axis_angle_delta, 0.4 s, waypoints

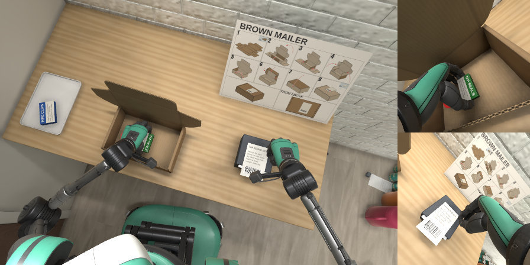R 426 -338 993, 0 0 -100, 99 10 0, 0, tips 14 42 123, 22 51 126, 4 49 125, -13 50 122, -27 53 109. L 449 94 871, -1 0 -100, -99 16 1, 67, tips 15 -5 124, 21 -87 125, 4 -88 125, -12 -81 122, -28 -90 109. Base. Camera 244 -129 1874, 25 3 -97, 12 -99 0

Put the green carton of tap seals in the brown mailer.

right position: 0.0 0.0 0.0; rotation: -0.19 -0.95 -0.23 0.3; thumb: 0.1 0.2 0.0; index: 0.0 -0.2 -0.1; middle: 0.0 0.0 0.0; ring: 0.0 0.1 0.0
left position: 0.0 0.0 0.0; gripper: 7.7; thumb: 0.0 0.6 0.0; index: 0.0 -0.6 0.0; middle: 0.0 -0.6 0.0; ring: 0.0 -0.9 0.0; little: 0.0 -0.6 -0.3
base: 0.0 0.0 0.0
